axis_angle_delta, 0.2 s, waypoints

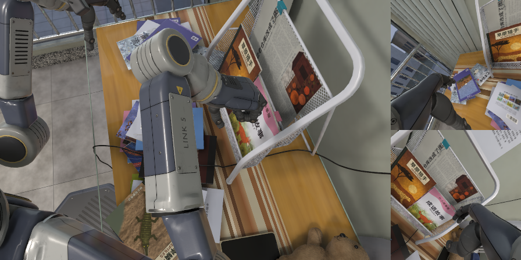R 470 -404 352, -11 -19 -98, 78 -63 3, 50, tips 15 14 124, 24 80 126, 7 79 126, -10 40 66, -21 40 59. L 519 -22 367, 0 0 -100, -100 0 0, 96, tips 15 12 123, 21 -106 124, 4 -106 125, -13 -107 122, -28 -104 102. Camera 216 -481 851, 34 25 -91, 52 -85 -4

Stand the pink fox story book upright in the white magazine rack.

right position: -2.8 2.7 0.7; rotation: 0.23 0.93 -0.27 0.4; gripper: 5.1; thumb: 0.0 -0.1 0.0; index: 0.0 0.0 0.0; middle: 0.0 -0.1 0.0; ring: 0.0 0.0 0.0; little: -0.1 0.0 -0.1
left position: 0.0 0.0 0.0; rotation: -0.73 -0.67 -0.14 0.1
